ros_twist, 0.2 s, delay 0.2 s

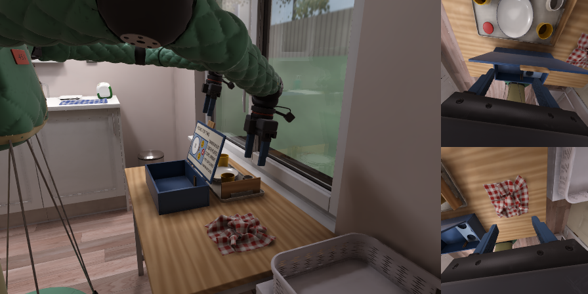R 787 -285 264, -15 -1 -99, 9 -100 0, 71. L 763 162 333, -24 0 -97, -4 -100 1, 80. Base. Camera 446 -1022 531, 29 92 -28, 95 -30 0

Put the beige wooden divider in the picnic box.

right_twist: {linear: {x: 0.075, y: 0.203, z: -0.102}, angular: {x: -0.02, y: 0.06, z: 0.00}}
right_gripper: {position: 0.035}
left_twist: {linear: {x: -0.084, y: 0.229, z: -0.059}, angular: {x: -0.07, y: -0.16, z: -0.65}}
left_gripper: {position: 0.080}
cmd_vel: {linear: {x: 0.000, y: 0.000}, angular: {z: 0.00}}
